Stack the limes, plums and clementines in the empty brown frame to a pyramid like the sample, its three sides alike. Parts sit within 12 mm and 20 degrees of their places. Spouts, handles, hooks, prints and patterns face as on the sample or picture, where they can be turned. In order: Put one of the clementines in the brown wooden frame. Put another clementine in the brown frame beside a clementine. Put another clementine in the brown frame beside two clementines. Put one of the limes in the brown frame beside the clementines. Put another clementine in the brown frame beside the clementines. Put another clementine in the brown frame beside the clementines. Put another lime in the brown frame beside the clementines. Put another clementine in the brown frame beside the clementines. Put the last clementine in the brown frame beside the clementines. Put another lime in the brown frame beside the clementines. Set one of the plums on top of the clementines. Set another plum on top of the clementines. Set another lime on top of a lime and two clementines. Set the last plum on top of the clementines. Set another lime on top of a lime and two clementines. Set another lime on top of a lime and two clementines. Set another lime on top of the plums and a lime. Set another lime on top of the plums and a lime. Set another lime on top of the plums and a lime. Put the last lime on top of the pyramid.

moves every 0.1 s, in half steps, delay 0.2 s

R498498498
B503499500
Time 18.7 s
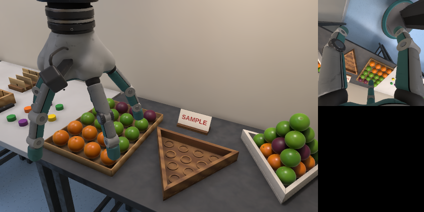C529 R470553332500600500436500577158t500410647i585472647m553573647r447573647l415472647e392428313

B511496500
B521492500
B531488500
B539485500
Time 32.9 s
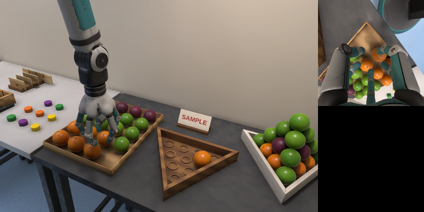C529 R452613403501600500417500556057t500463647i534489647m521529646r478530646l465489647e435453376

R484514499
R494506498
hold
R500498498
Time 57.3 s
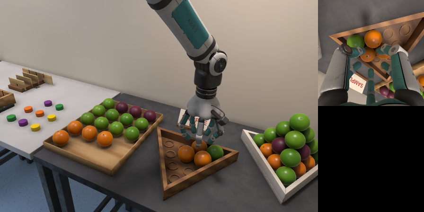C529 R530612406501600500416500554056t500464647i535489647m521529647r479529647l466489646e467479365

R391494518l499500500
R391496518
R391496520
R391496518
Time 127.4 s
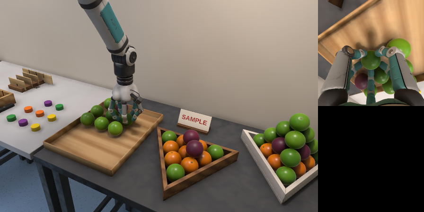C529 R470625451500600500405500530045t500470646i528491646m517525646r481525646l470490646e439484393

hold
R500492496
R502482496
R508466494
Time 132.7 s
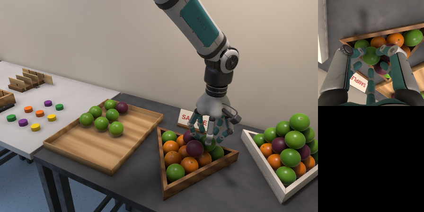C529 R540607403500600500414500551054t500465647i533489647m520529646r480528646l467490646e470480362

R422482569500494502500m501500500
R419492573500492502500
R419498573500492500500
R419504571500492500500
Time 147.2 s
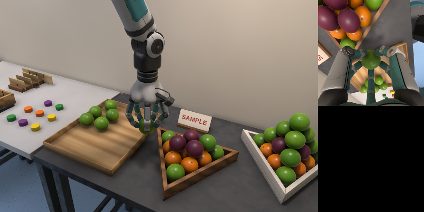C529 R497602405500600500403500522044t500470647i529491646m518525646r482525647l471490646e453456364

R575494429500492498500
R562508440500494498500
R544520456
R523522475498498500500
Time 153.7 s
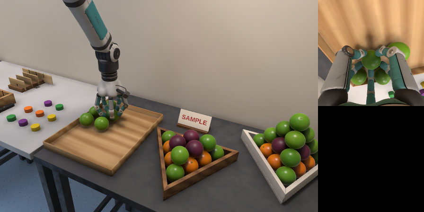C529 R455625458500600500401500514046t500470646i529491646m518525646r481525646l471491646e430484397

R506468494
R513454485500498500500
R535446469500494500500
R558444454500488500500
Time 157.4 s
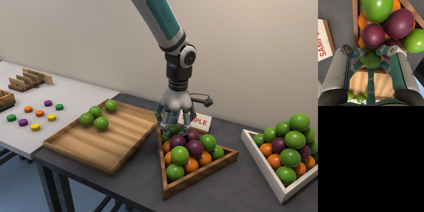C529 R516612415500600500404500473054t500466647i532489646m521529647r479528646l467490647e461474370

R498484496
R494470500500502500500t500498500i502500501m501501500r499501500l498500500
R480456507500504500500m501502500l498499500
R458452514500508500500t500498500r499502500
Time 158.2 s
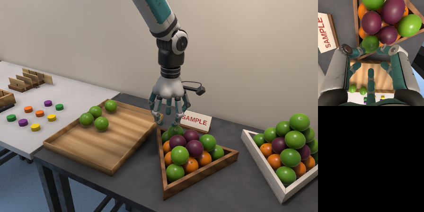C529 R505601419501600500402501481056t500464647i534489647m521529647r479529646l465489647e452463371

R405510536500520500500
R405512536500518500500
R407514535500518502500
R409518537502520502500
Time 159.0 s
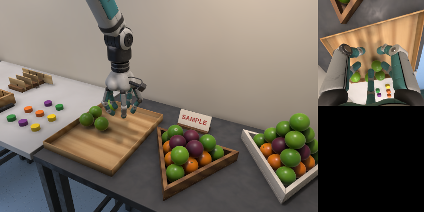C529 R464607435501600500400501510056t500464647i535489647m521529647r479529646l465489647e434462384

R437528522502514500500
R456526514500508500500
R476522507
R492512502
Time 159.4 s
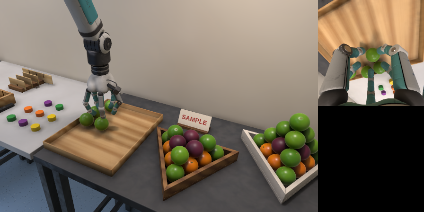C529 R449614441501600500402501521056t500464647i535489647m521529647r478529646l465489647e427466390

R498504498
R500500496502502500500
hold
R500498498500500500500
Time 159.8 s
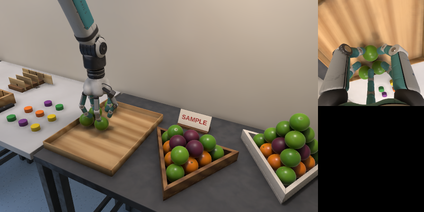C529 R447616442500600500402500522056t500464647i535489647m521529647r478529646l465489647e427467391

hold
hold
R500514498
R502530498
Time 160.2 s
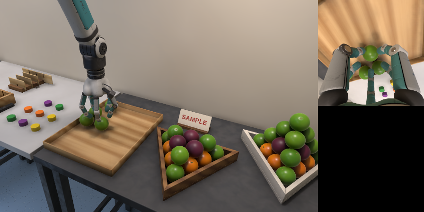C529 R447616442500600500403500522056t500464647i535489647m521529647r478529646l465489647e427467391

R502536498
R502530500t500503500i498501500m499498500r501499500l502500500
R500520498t500506500i495502500m497496500r503496500l505502500
R498512496t500509500i492503500m495493500r505494500l508503500
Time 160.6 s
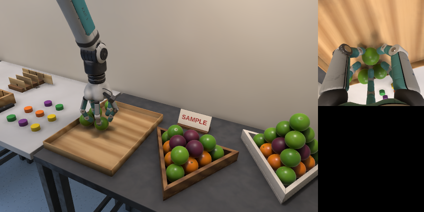C529 R447623443500600500402500522056t500464647i535489647m521529647r479529646l465489647e428473394

Rt500510500i490503500m494491500r506492500l510503500
Rt500502499i498500499m499498499r501499499l502500499
Rt500506496i493502496m495493496r504494496l507502496
Rt500510494i487504493m492489493r508489493l513504493
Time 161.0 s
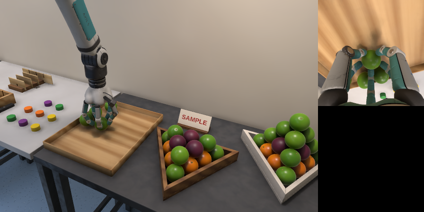C529 R447625443500600500403500522047t500469648i530491648m519526648r481526648l470490648e428474394

Rt500512495i484505493m490486493r509487494l515505493
Rm491487493r509488494
hold
hold
R500492496
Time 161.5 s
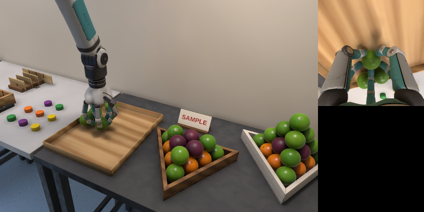C529 R447625443500600500402500522045t500470646i529491646m518525646r482525646l471491646e428474394

R502484496
R508470496
R516456489
R537446479
R561444468
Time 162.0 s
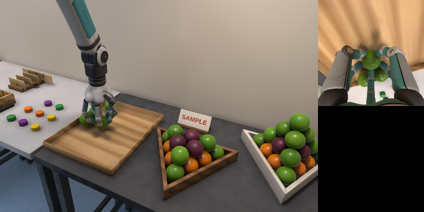C529 R448621442500600500402500522045t500470646i529491646m518525646r482525646l471491646e428470392

R578448457
R586454455
R588460453
R590464453
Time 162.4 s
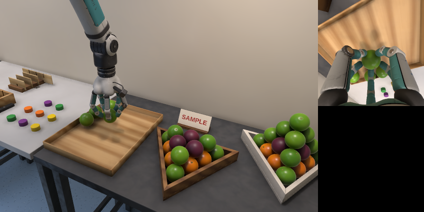C529 R462610435500600500402500522045t500470646i529491646m518525646r482525646l471491646e436462384

R590466453
R590468453
R592470453
R592470453
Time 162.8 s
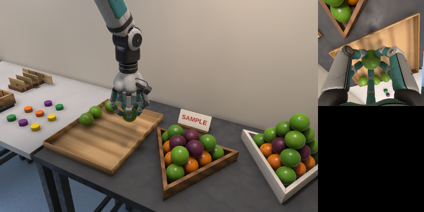C529 R481603426500600500402500522045t500470646i529491646m518525646r482525646l471491646e444459375

R592472451
R592474451500500500500
R592476451
R592476453
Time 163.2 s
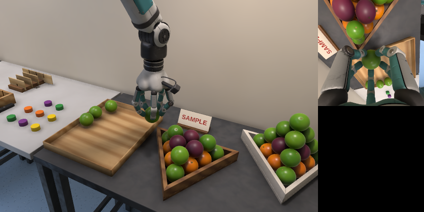C529 R501597416500600500402500522045t500470646i529491646m518525646r482525646l471491646e453459368

R592480453
R590484453
R577492459
R559500468
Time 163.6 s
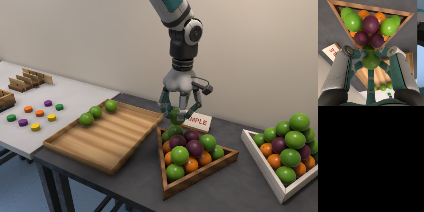C529 R522593407499600500402499522045t500470646i529491646m518525646r482525646l471491646e461463361

R533506479
R516508489
R504506496
hold
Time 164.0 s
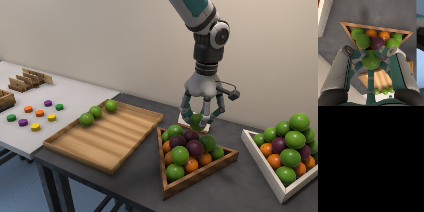C529 R533594401499600500402499522045t500470646i529491646m518525646r482525646l471491646e465468359

hold
hold
R498512498i485503494m493487494r508488495
R498526498
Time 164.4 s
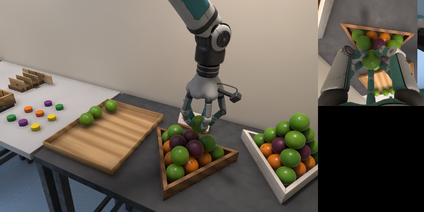C529 R533595401500600500402500522045t500470646i529491646m518525646r482525646l471491646e465468359

R500530498
R500524498t500508497i489503496m494490496r506491496l511504496
R498514498t500503499i496501499m498497499r502497499l504501499
R498508498t500499500i501500500m500501500r500501500l499500500
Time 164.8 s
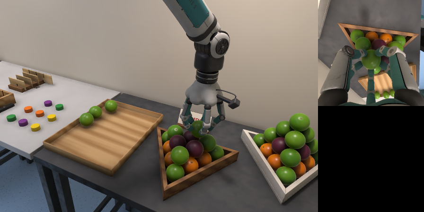C529 R533600401500600500402500522045t500470647i529490646m518524646r482525646l471491646e467472360

hold
Rm500500499r500501500
Rt500499500i501500500m501500500r499500500l499500500
Rt500498500i502499500m501501500r499502500l498499500
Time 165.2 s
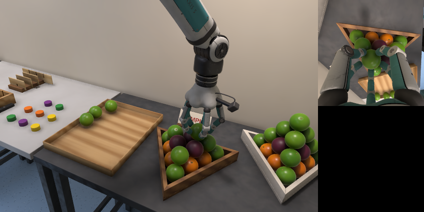C529 R533602401500600500402500522049t500468647i531490647m519526647r481527646l469490647e467472360

R498496498r499502499
R498486498r499501500
R496472500
R480458507500502500500t500498500i502500500m501502500l499500500
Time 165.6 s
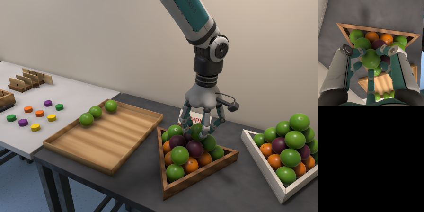C529 R533601401500600500402500522052t500466647i533489647m520527647r480528646l467489647e467472360

R459450516500506500500m502502500r500501500
R433458529500508500500t500498500i502499500l498500500
R413476539500510500500r499501500
R404492546500512500500
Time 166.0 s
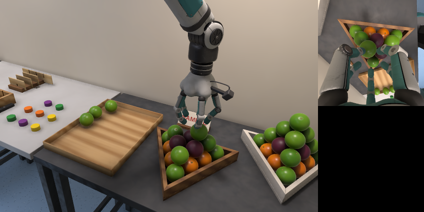C529 R525592405500600500403500526055t500464647i534489647m521529647r479529646l466489647e461463361

R402502546500514500500
R404510544500514502500
R403514542500512502500
R403516542500512500500
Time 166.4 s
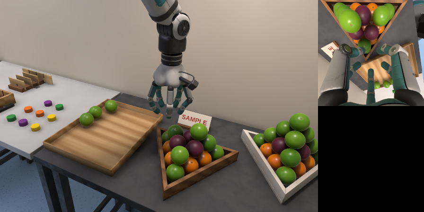C529 R504592415500600500406500535057t500464647i535488647m522529647r478529646l465489647e451457366

R404518544500512500500
R406520544502512500500
R405522542502512502500
R405522542500514502500
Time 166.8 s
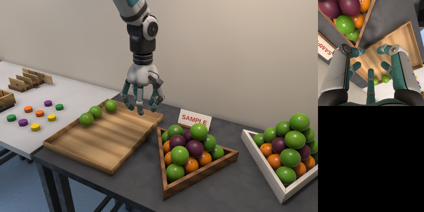C529 R484596424501600500410501543057t500464647i535488647m522529647r478529646l465489647e442455373

R407524541500514502500
R405524542500512500500
R405526542502512500500
R405526542502512500500
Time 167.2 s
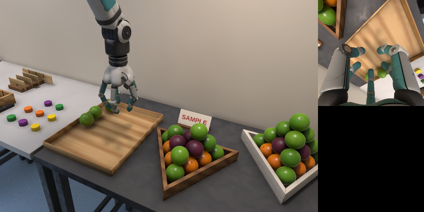C529 R463602434500600499415501552057t500464647i535488647m522529647r478529646l465489647e433457381

R407528539500512502500
R409530541502512502500
R413534539502512502500
R427532533500508500500
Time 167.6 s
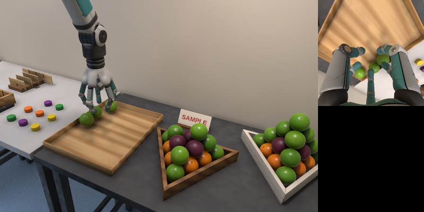C529 R443609443500600500420500560057t500464647i535488647m522529647r478529646l465489647e424461389

R445530522500506500500
R468522511
R486514505502502502500
R496508500
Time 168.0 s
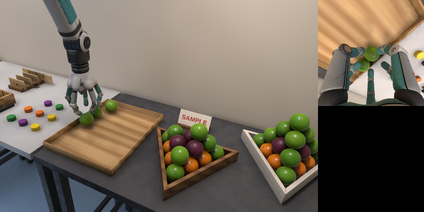C529 R431615449501600500423501564057t500464647i535488647m522529647r478529646l465489647e417467394

hold
hold
hold
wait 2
R502496496
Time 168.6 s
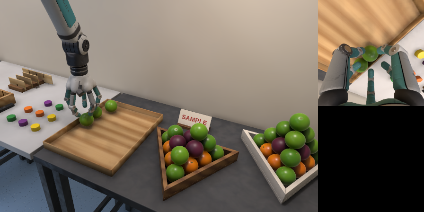C529 R430617449500600500423500564057t500464647i535488647m522529647r478529646l465489647e417468395

hold
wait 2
R500514498
R502532500
R502536498
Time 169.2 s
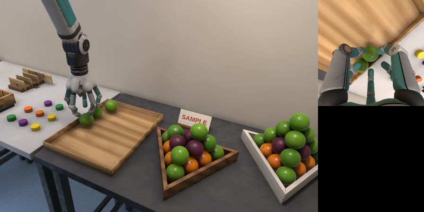C529 R431617449500600500423500564057t500464647i535488647m522529647r478529646l465489647e418469395

R502530498t500503500i498501500m499499500r501499500l502500500
R500520498t500506500i495502500m496496500r503496500l505501500
R500512498t500509500i492503500m495493500r505494500l508502500
R500504496500500498500t500510500i490503500m494491500r506492500l510503500
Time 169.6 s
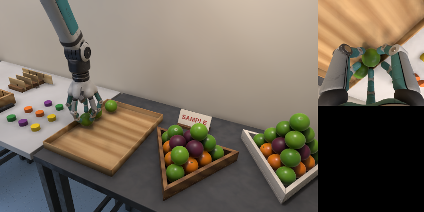C529 R431624449500600500423500564055t500465647i534489647m521529647r479529646l466489647e418474397

R500500496t500500499i499500500m500500499r501499500l508503500
Rt500505497i493502497m496494497r504495497l506502497
Rt500509495i487504494m492489494r507490494l511503494
Rt500513495i483505492m489485493r510486493l515504492
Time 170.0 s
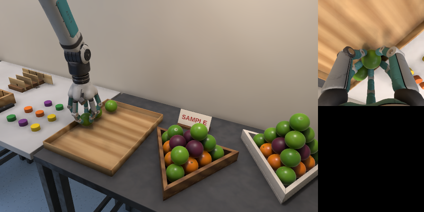C529 R431625449501600500423500564048t500469647i531490648m519526647r481526648l471491648e418475398

Rm490486493
Ri484505493r509488494
Rt500511496l514505493
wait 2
R500492496
R500484496
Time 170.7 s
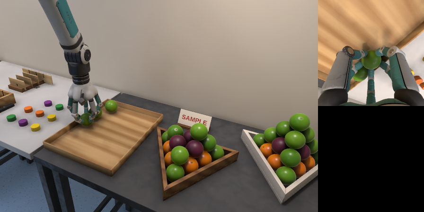C529 R431625449501600500423500564044t500471647i530490647m518525647r482525646l471491646e418475398

R506470494500502500500
R516458487500504500500
R537448475502508500500
R558446458500510500500
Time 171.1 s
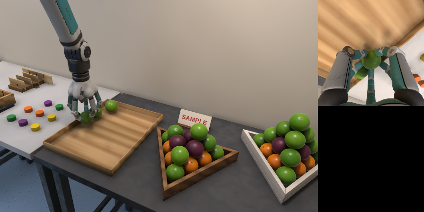C529 R433620448501600500424501565044t500471647i530490647m518525647r482525646l471491646e419470395

R574450449500514500500
R580456447500516500500
R584462445500516500500
R584464443500514500500
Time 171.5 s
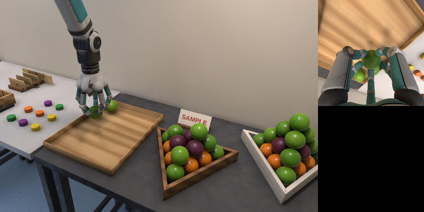C529 R447610439500600500431500572044t500471647i530490647m518525647r482525646l471491646e426461387

R584468443498516500500
R586470445498516500500
R586472443500516500500i484506493m491486493r508487494
R586472441500516500500
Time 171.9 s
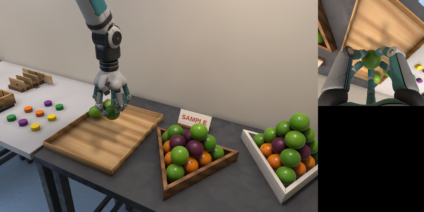C529 R466603428500600500439500580044t500471647i530490647m518525647r482525646l471491646e436456379

R586472441500516498500
R586474443500516498500
R586476443500516500500
R586478443500516500500
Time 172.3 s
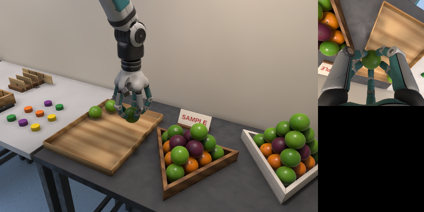C529 R485598416500600500449500586044t500471647i530491647m518525647r482525646l471491646e444453370

R588478443500516498500
R586478441498516498500
R586482443498516500500
R584486445500516500500
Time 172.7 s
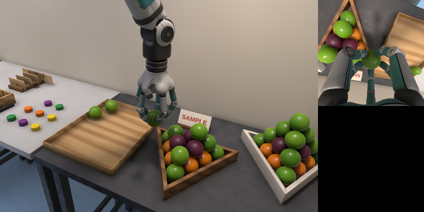C529 R503593404500600500460500592044t500471647i530491647m518525647r482525646l471491646e452453362

R572494451500514500500
R555500462500510498500
R531508477500506498500
R514508489
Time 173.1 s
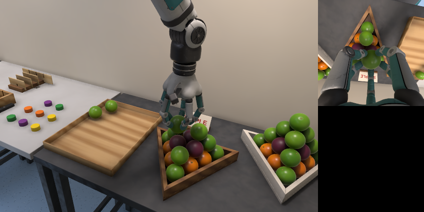C529 R519592394500600500469500595044t500471647i530491647m518525647r482525646l471491646e459457356

R504506494
hold
hold
hold
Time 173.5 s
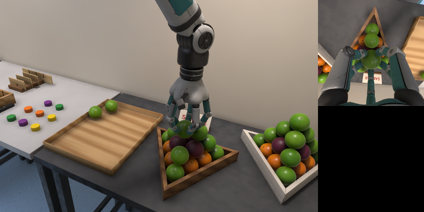C529 R521594393500600500470500596044t500471647i530491647m518525647r482525646l471491646e460458356

hold
hold
R498498500
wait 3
R498514498r509488494
R498528498
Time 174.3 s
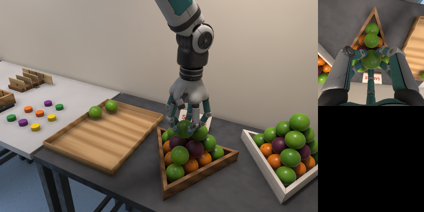C529 R521594393500600500470500596044t500471647i530491647m518525647r482525646l471491646e460458356

R500530498
R500524498t500508497i488505495m493489495r507491495l511504495
R498514498t500503499i496502499m498496499r502497499l504501499
R498508498t500499500i501500500m500501500r499500500l499500500
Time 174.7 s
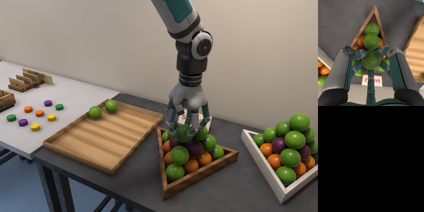C529 R521599393500600500470500596044t500471647i530491647m518525647r482525646l471491646e462462357

hold
Rt500499500m500500499r500501500
Ri501500500m501500500r500501500l500500499
Rt500498500i503499500m502502500r499502500l498499500
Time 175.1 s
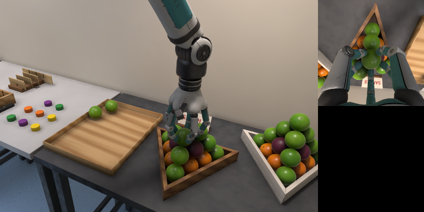C529 R521601393500600500470500596048t500469647i531490647m519527647r480526647l469490647e463463358

Rt500497500m502503500r498503500l496499500
Rt500497499m502502500l497499500
Rm500500499r500500499l499500500
Rt500500499m500499500
